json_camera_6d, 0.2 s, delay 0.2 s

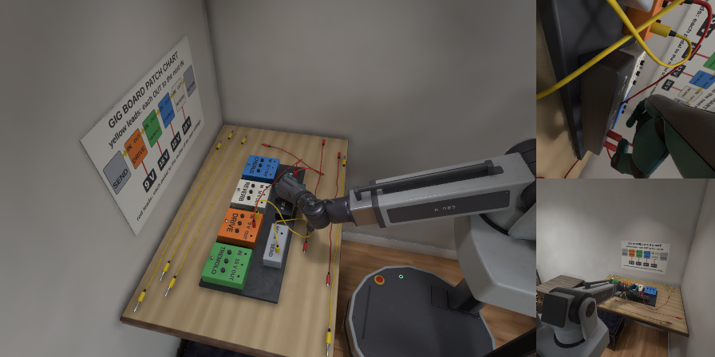R 87 15 1097, 26 -41 88, -96 -18 20, 8, tips 17 29 104, 18 67 105, 6 36 86, -8 32 78, -18 32 70. Base. Camera 902, -1 -69 -72
{"arm": {"position": [0.087, 0.015, 1.097], "rotation": [-0.077, 0.896, 0.438, -0.962, -0.182, 0.203], "gripper": 0.008, "thumb": [0.017, 0.029, 0.104], "index": [0.018, 0.067, 0.105], "middle": [0.006, 0.036, 0.086], "ring": [-0.008, 0.032, 0.078], "little": [-0.018, 0.032, 0.070]}, "base": [0.000, 0.000, 0.000]}

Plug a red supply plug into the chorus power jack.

{"arm": {"position": [0.081, -0.003, 1.068], "rotation": [-0.241, 0.907, 0.346, -0.942, -0.304, 0.139], "gripper": 0.008, "thumb": [0.017, 0.028, 0.104], "index": [0.018, 0.067, 0.105], "middle": [0.006, 0.036, 0.086], "ring": [-0.008, 0.032, 0.078], "little": [-0.017, 0.032, 0.070]}, "base": [0.000, 0.000, 0.000]}
